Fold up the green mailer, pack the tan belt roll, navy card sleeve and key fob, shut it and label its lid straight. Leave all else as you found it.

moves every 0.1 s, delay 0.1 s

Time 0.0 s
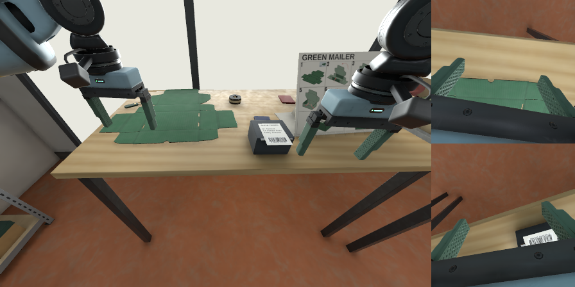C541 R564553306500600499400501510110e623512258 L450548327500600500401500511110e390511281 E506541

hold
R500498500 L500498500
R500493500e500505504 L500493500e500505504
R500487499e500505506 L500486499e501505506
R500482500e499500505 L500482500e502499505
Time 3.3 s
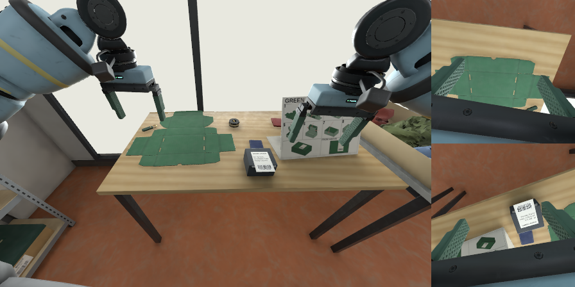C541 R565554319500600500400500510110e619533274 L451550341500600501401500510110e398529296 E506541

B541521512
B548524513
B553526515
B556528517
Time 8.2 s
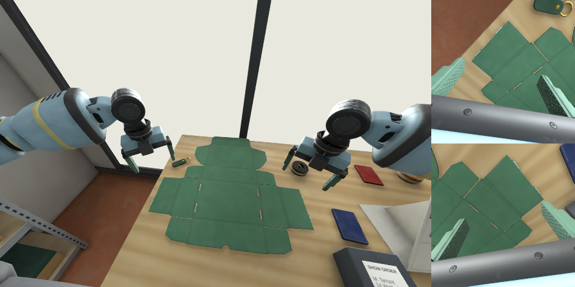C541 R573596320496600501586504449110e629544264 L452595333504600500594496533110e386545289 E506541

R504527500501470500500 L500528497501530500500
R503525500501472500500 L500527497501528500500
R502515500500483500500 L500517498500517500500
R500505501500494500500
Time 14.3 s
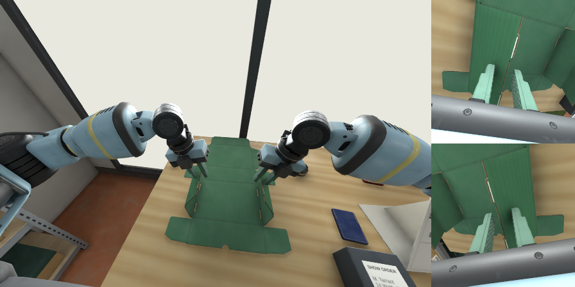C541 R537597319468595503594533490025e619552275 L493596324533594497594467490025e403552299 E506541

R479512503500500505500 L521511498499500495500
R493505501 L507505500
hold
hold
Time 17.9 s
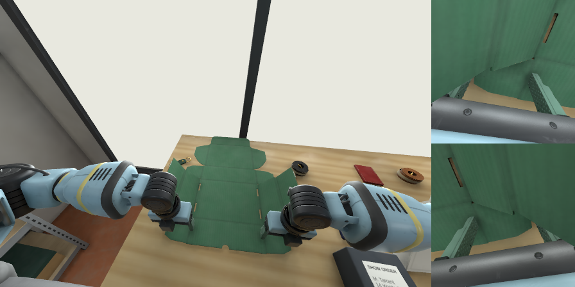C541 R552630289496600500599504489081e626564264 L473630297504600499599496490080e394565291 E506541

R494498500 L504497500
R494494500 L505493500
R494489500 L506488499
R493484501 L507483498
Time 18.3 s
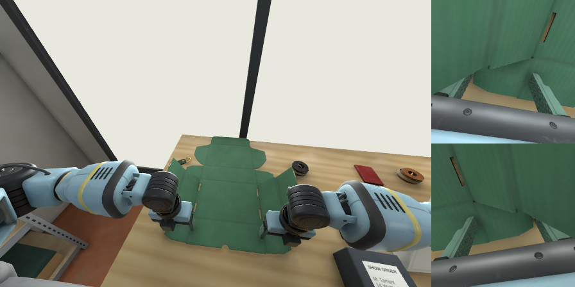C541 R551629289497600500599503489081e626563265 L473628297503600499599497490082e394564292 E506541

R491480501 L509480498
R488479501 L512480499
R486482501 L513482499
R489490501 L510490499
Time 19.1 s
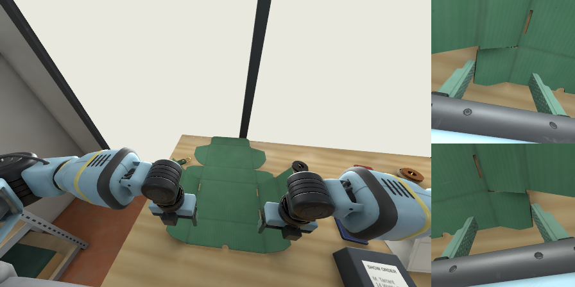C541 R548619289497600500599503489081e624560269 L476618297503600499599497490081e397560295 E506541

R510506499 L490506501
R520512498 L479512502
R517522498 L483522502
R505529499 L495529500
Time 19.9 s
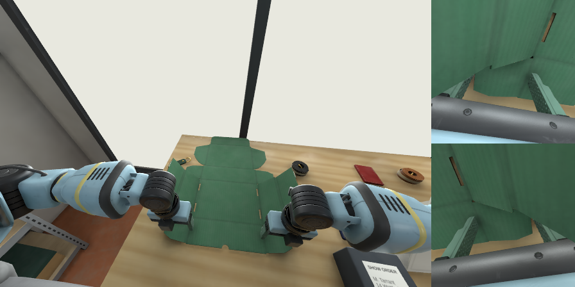C541 R551629288495600500599505489080e626564264 L473629297505600499599495489080e394565291 E506541

R491482501e495489509 L509483499
R489480501500500502496e496492507 L511481498500500498496
R484478502502500506500 L516478498501500493500
R479478502505500510500 L521478498503500489483
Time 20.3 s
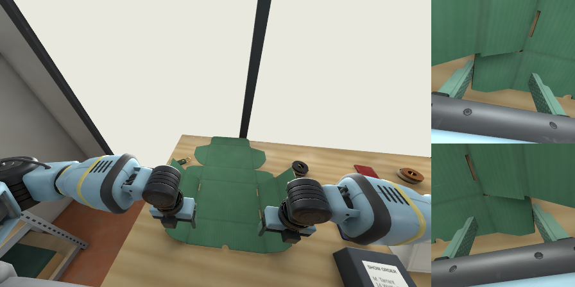C541 R547622289495600501599505489077e624560268 L477621297505600500599495490078e396561294 E506541

R477484502509500507484 L522484498507499492500
R478492502511501501467 L521492497510499497481
R482498502511502497500 L518499498511499500500
R486502502510502497483 L514503499511498501484
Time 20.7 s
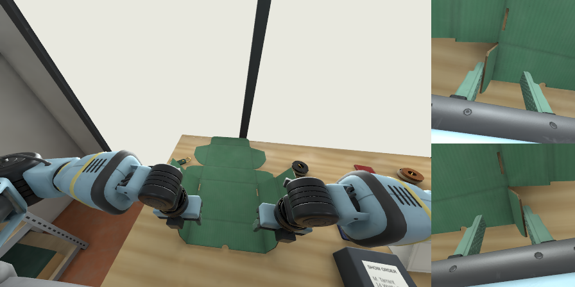C541 R538616290489598514599513490044e619561272 L486615296514598511599487489044e402561297 E506541

R485506502511501499500 L514506499511498498500
R483509501512501503500 L518508498511499495500
R480513502512502507500 L520514497510499492500
R481515502511502507500 L519515498510498490500
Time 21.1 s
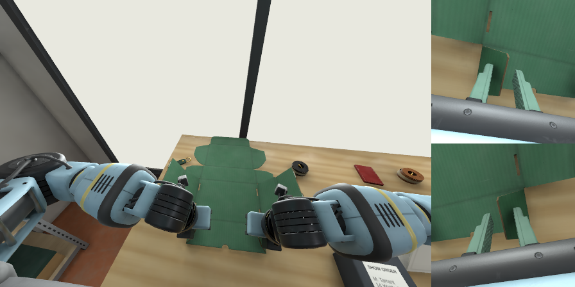C541 R532618291490595528599514490031e615565275 L491618295516595525598486490031e407565299 E506541

R494505501509501501500 L506505499509498496500
R508493499506501495500 L491493501507499503500
R517490498504501492500 L483490502505500508500
R518494498502501491500 L482494502504500509500
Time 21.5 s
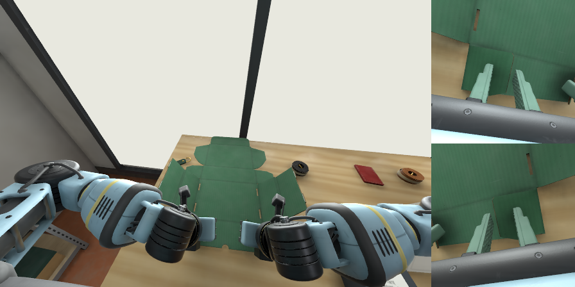C541 R530620291488590541598517490031e613569275 L494620295521590538598482489031e409569298 E506541

R512498499500500494500 L489497502502500506500
R504500500500500497500
hold
R499500500500500500500
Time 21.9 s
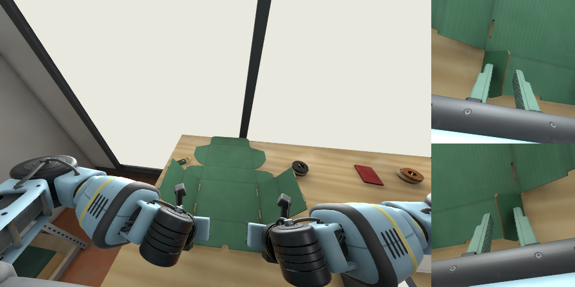C541 R535618290497590543599509490031e613567275 L489618296513590541599491489031e409566299 E506541

hold
R503503500501500499491 L497503501502499501492
R511509501506500496500 L490509503507499503500
R517514501510501494491 L484514504511500504488
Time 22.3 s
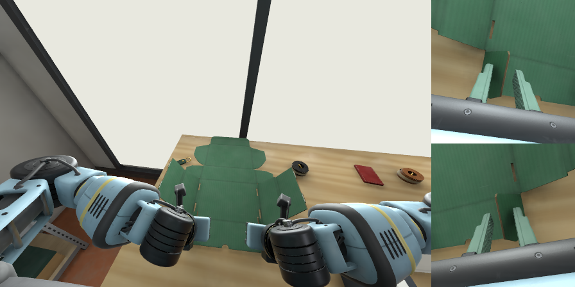C541 R535619290497590544599508490025e613567275 L489618296512590542599492489027e409567299 E506541

R519515501511501493500 L481515504512500504500
R516516501508500494484 L483516504510499504483
R509507501505500497500 L492507503
hold
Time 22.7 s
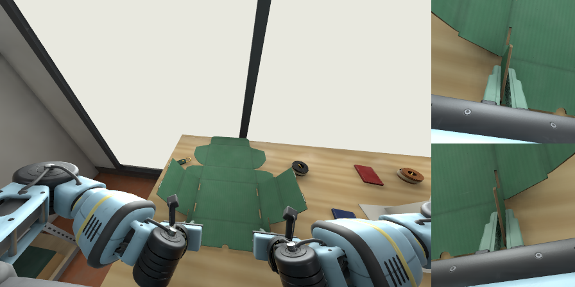C541 R542625291505582557599500490002e615571272 L482624298507582557599499489003e407570297 E506541

hold
R502502501496501499500 L498502501496500501500
R503500503487501500500 L498500503487500503500
R503497505479500501500e508479502 L499497505479500504500
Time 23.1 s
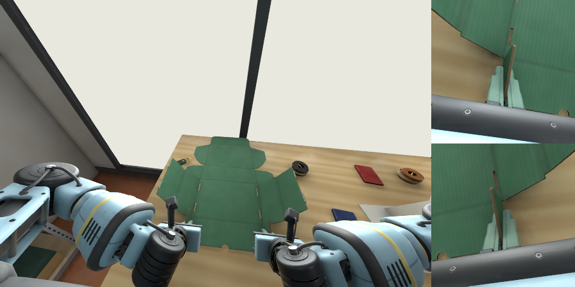C541 R542624291505584554599501490002e616569272 L482624298507584554599499489002e406568297 E506541

R503496506476500501500e507477503 L499496506475500504500
R503496506475501501500 L498496506475500504500
R503497506475501502500 L498497506475499504500
R503497506475501502500 L499497506475499504500
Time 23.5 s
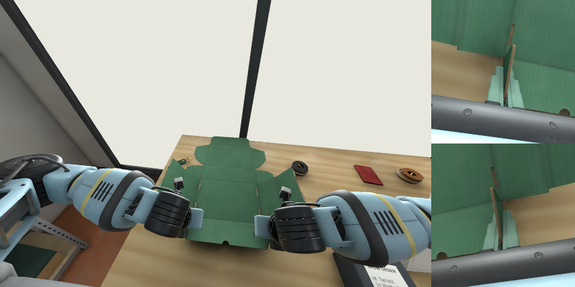C541 R543623294502597522599501490002e618561273 L482622301503597523599499489002e404562298 E506541

R503497506475500501500 L499497506474500504500
R503498507475500501500 L499498507475500504500
R503499507476500501500 L499498507475500503500
R503499507476500501500 L499498507475500503500
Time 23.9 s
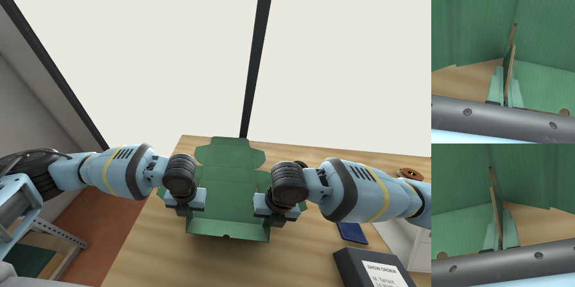C541 R543621297497599486599501490002e615560276 L482621303499599487599499490002e407561300 E506541

R503500506476500501500 L499498506475500503500e518502507
R503500506476500502500 L499499506475501504500
R503501507476500502500 L499499507475501504500
R503502507476499501500 L499500507475501503500
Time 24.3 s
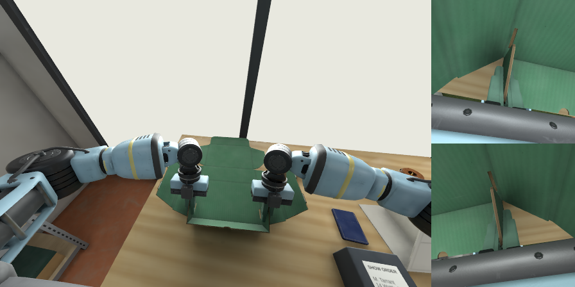C541 R543621299494590457599501489002e610562279 L483621306497590457599499490002e413562301 E506541

R502503506476499501500e470508514 L499501507475501503500
R502502504479499501500e473504512 L499501505478501503500e529505505
R502501502489499501500e485501507 L499499503488501502500
R502500500497499500500
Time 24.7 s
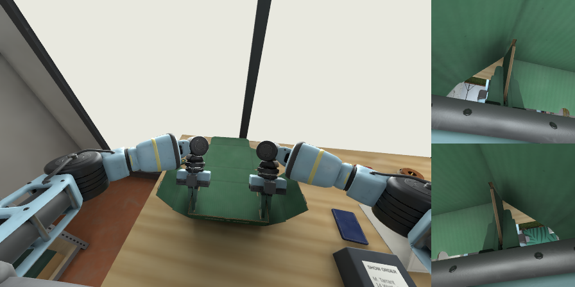C541 R544622302491570429599501489002e599566284 L483622308493571430600499490002e425567303 E506541

L498498500499501500500
hold
hold
R502499497511499498500 L498497497510501499500
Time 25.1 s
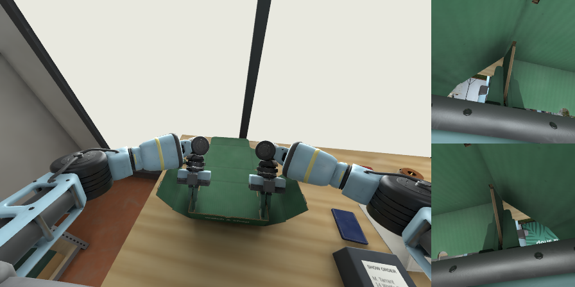C541 R544622302491568427599501488002e598566285 L483622309493569428600499490002e426567304 E506541

R501498495522499497500 L498496494521501498500
R501498493526499497500 L498496492525501498500
R501499492526499496500e526484489 L498498492525501498500
R501500492526499496500 L497499493525501498500
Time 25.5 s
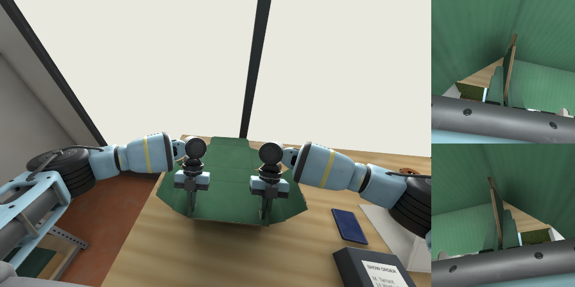C541 R543621300494587451599501489002e609561281 L483621306496587452600500490002e413561302 E506541

R501501492526500496500 L497500493525501498500e478487495
R501502493525500496500 L497501493525501498500e483488496
R502502494524500496524 L497501494523501498524
R502501496515500497500 L497500497514501499500
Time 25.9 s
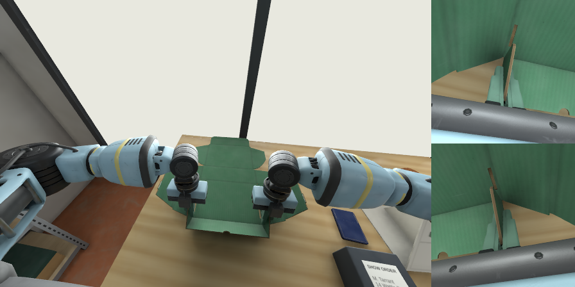C541 R543621296498599488599501489002e616557276 L482620303500599488599499490002e405557300 E506541

R503498499505500499535 L497498500504500500537
R502492505 L499492506500500500500
R502486513 L501486513
R502480527 L504480526
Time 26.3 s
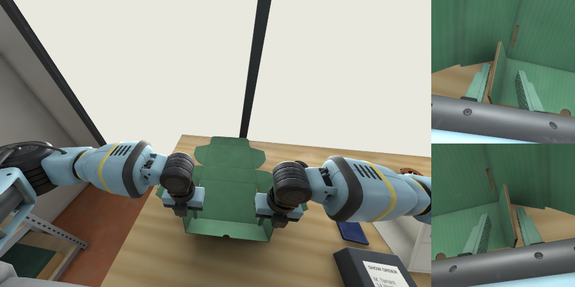C541 R544619297500600497599500489039e617555275 L481618304500600497599500490040e404555300 E506541

R502478540500499501500 L507478540500500499500
R503485549501500501500 L507485549501500499500
R505494552501500501500e487493511 L506494552501500499500e515494506
R507500553501500501500e484496511 L505500552501500498500e517496507
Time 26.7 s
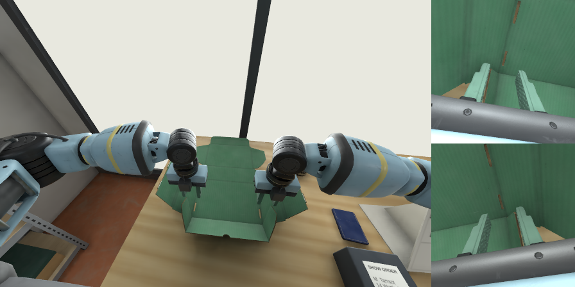C541 R545612312499600497599501489039e614552278 L483611319501600497599499490040e408552302 E506541

R507502553502500501514e482499512 L504502553501500498513
R509505551502500501500e482502511 L502505552
R514508548502500501531e483504510 L497508550502500499536
R526517536502500501500e494508502 L484517540
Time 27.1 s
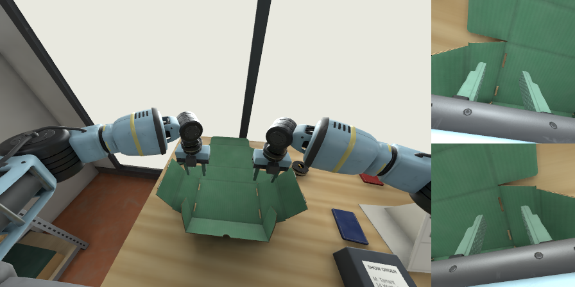C541 R548613334497600498599503489053e607551284 L485612342503600497599497490053e416551305 E506541

R533523522e504510496 L472524528502500499500
R524517509 L478517514501500499500
R509507502501500500500 L492507504
hold
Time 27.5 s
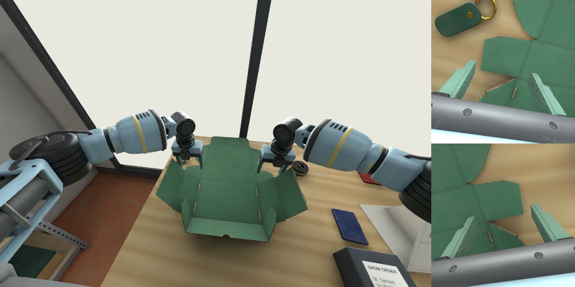C541 R559620345496600500599504490080e606555283 L477620354504600499599495490080e417554304 E506541

hold
hold
hold
R498514502 L499514501
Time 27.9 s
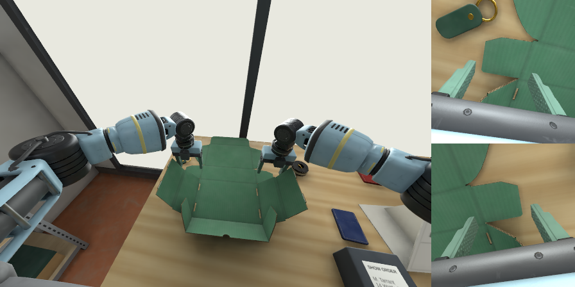C541 R559620345496600500599504490080e606555283 L477620354504600499599496490080e416555304 E506541

R497526504500500501500 L498526502500500499500
R497528503 L499528502
R498518502 L501518502
R499509500 L501509500
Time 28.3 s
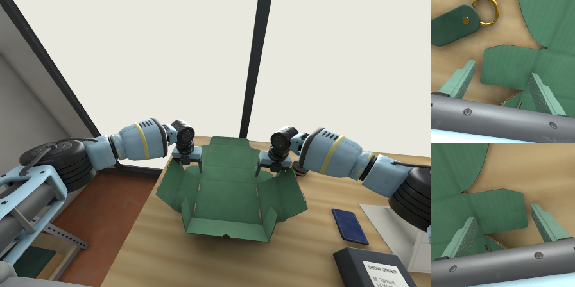C541 R558630346495600500599505489080e603560284 L476630355505600499599495490080e418560303 E506541

hold
hold
R496502500 L504502499
R493502500 L507501499
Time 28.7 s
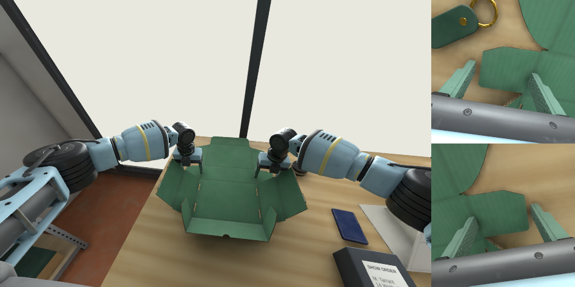C541 R558630347496600500599504489081e603560284 L476630355504600500599496490081e419560304 E506541

R491501501 L509501498
R491501501 L507501499
R494500500 L505500499
R494499500 L505498499
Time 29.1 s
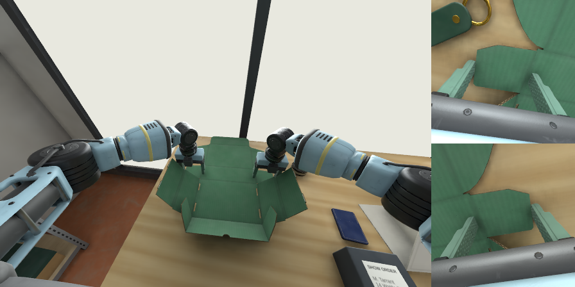C541 R557630347497600500599503489081e602560285 L478630355504600500599496490081e420560304 E506541

R494494500 L505493499
R493488500 L505487499500500498500
R492483501 L507482499
R490480501500499502500 L510480499
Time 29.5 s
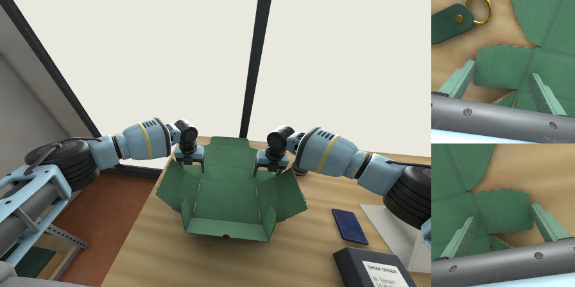C541 R556626347497600500599503489081e602558285 L479626355504600500599496490081e419558304 E506541

R488479501e498488503 L512480499
R486482500 L513482498
R489490500 L511489498
R493497500
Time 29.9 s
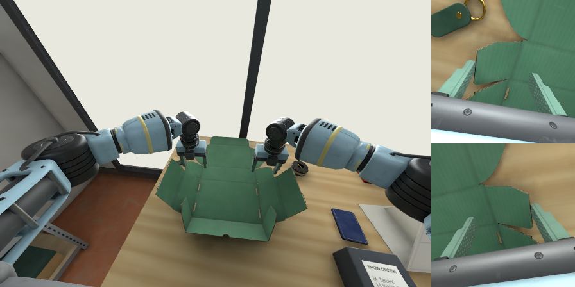C541 R553619347497600500599503490081e601555286 L481619355504600500599496490081e420556305 E506541

hold
hold
R510506498 L490506501e490500498
R521513497 L479513502e483503495
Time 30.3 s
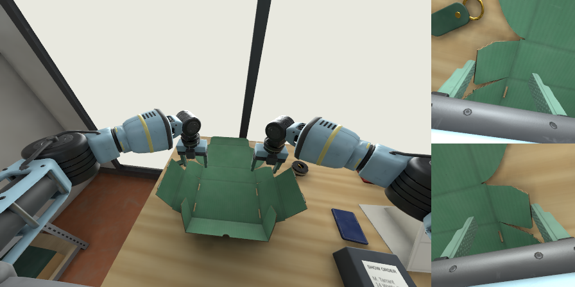C541 R553619347496600500599504490081e601554286 L482618355504600500599496490080e421555305 E506541

R518523498 L482523502e488510495
R504528500 L496528501e501513498
R494522501 L506522499
R489506502500500499500 L511506499500500501500
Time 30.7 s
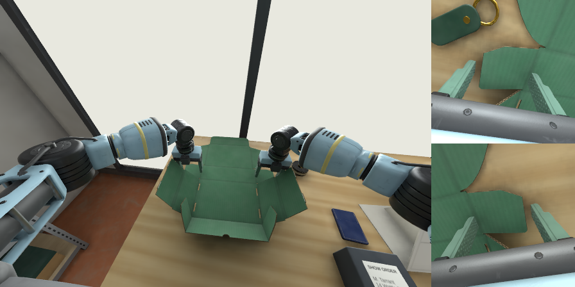C541 R558629346495600500599505490080e604559284 L476629355505600499599495490080e417558304 E506541

R489494501 L510493499
R493488500 L507487499
R491483500 L509483499
R488480501500500502492 L512481499500500498493
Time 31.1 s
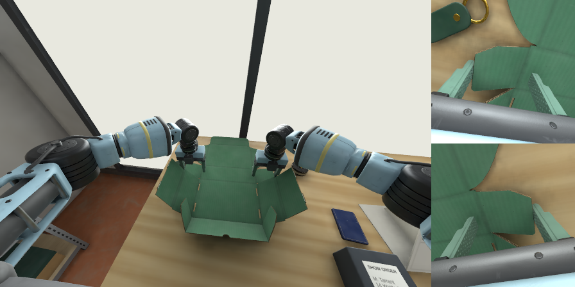C541 R555625347497600500599503490081e601558286 L480624355504600499599496490080e420557305 E506541

R481477502501500507500 L519477498500500493500
R473476502501500511477 L526476497499500489477
R473485502 L526485497
R477496502500500500475e485495508 L523496498500500500475
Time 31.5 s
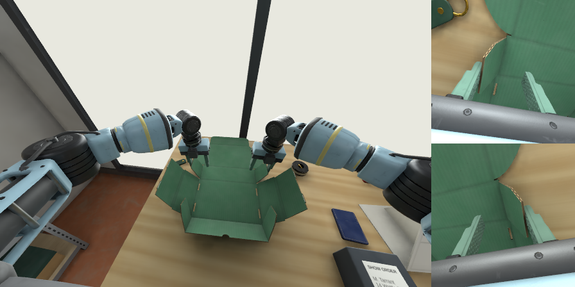C541 R547617348487599501599513490053e601556286 L488616354513599499599487490054e421555305 E506541

R481504502 L519504498
R482508503500500501491 L518508498500500499490
R477516502501500506500 L523516498499500494500
R475519502501500510500 L525520498499500490500e508513498
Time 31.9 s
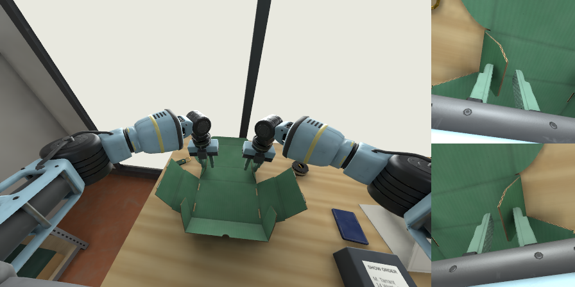C541 R536620349485599501598515490030e594557289 L498619353515599498598484490030e429558306 E506541

R489509501501500505500 L511509499500500495500
R507494500500500497500 L493493501501500503500
R517490499499500492500 L483490502501500508500
R518494498499500491500 L482494502501500510500
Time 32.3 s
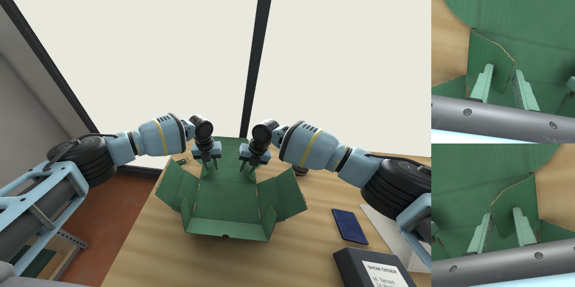C541 R536621349484599501598516490030e593559289 L499620353517599499598483490030e429558306 E506541

R512498499500500494500 L488498501
R504499500500500497500 L496499500500500502500
R500500500
hold
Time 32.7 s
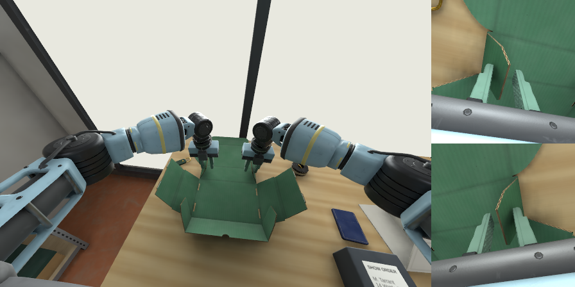C541 R540620348492600501599508490030e593556289 L495619353509600499599491490030e429556307 E506541

hold
R509503503500500498492 L493506503500500503492
R518505507499500496485 L485511506500500505485
R522506509499500494500 L481514507501500506500
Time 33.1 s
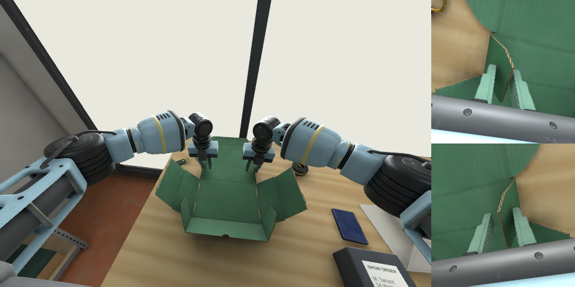C541 R543621350495600500599505490015e593556290 L492620354505600499599495490017e429556307 E506541

R520506509499500494500 L481516507501500505500
R512504506 L489509505500500503500
R505501502 L496502502
hold
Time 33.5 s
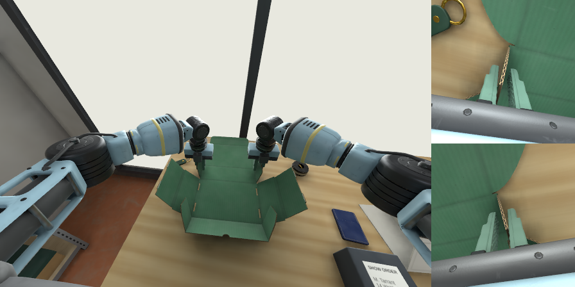C541 R549622352500600499600500490015e592556289 L487625356500600500600500490015e429557306 E506541

L500500500500500500484
L500500500
hold
hold
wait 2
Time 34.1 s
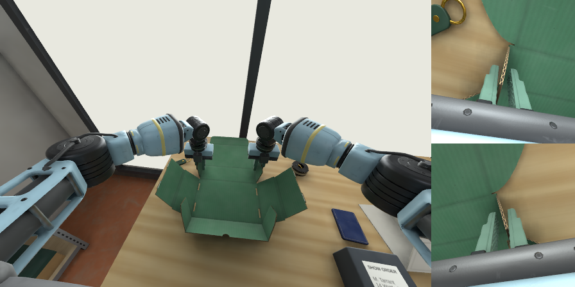C541 R549622352500600500599500490015e592556290 L487625356500600500600500490014e429557306 E506541

hold
hold
R500499499 L500500500501500500500
R499497495499500500500 L500498499507500499500
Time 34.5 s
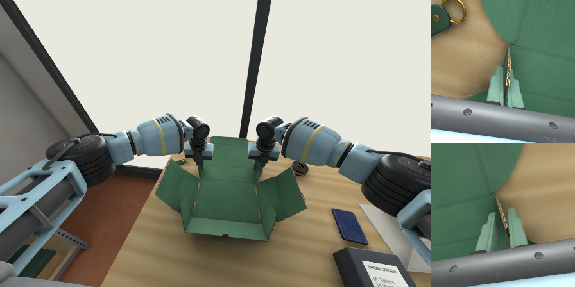C541 R549622352500600499599500490015e592556290 L487625356500600500600500490002e429557306 E506541

R499494492498499500500 L499495498514500499500
R498494490497499501500 L499494497517500498500
R498494489497500501500e506495499 L499495496517501498500e477493496
R499495488497500501500e507495498 L500495496517501498500
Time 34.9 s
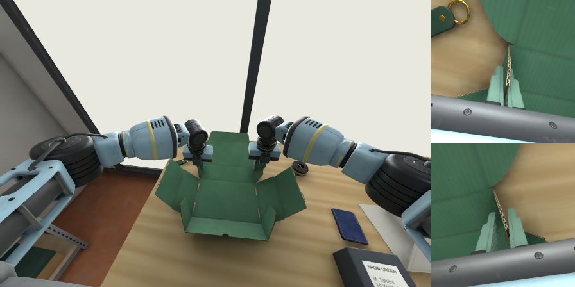C541 R548620349499600496600501491015e595555289 L487623355502598519600500490002e419555305 E506541

R499495488497499501500 L500495496518500499500
R498496488497499501500 L500495495518500499500
R498497488497499501500 L499496495518501498500
R499498488496500501500 L499496495518501498500
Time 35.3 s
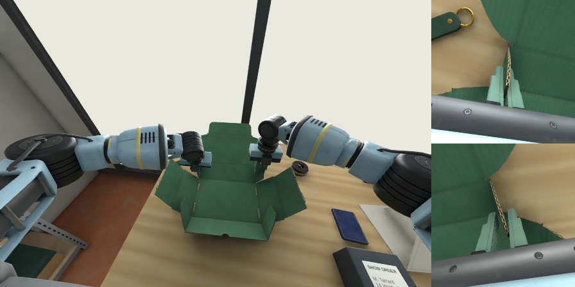C541 R548618344498600493600501492015e597554288 L486621353504592540600500490002e414554304 E506541

R499499487496500501500 L499497495518500499500
R498499487497499501500 L500497495518500499500
R499500488497499501500 L500497495516500499500
R499500493 L499498497511500499500
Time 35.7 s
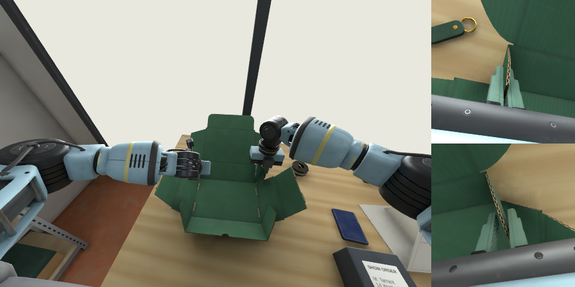C541 R547617338497599487600502493015e599555287 L486619350506576564599500490002e409558301 E506541

hold
hold
R500500500500500500484
hold
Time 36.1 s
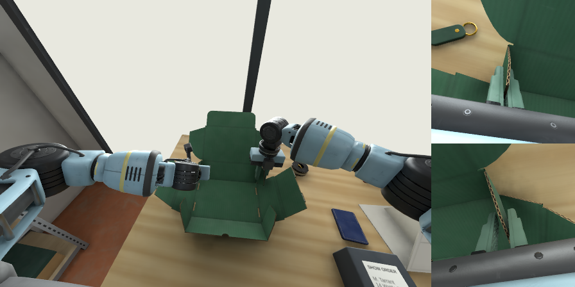C541 R547617337496599486600503492015e600555287 L486618350507572569600500490002e408558301 E506541

hold
hold
R502501501
hold
hold
